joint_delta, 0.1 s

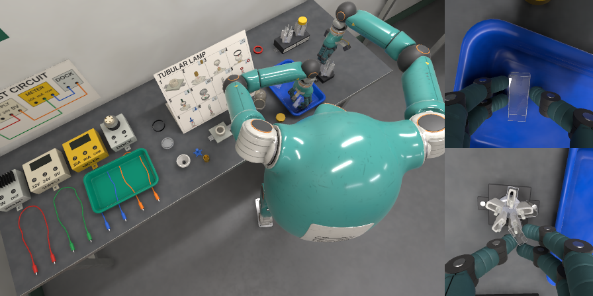R joints 83 35 -62 64 -96 92 95, 560 -125 103, -8 4 -100, -62 78 8, 1, tips 0 -10 145, 12 12 147, -12 4 145. L joints 69 26 -66 99 -115 94 130, 384 0 20, 0 -1 -100, 67 74 -1, 22, tips 0 20 145, 12 -19 147, -12 -19 147. Torso joints 479. Base. Camera -281 307 1074, 39 4 -92, -1 -100 -5

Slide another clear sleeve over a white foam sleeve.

R493497497496496491488499t500504498i500492497m500500500 L500500500500500500500499i500501500m500501500
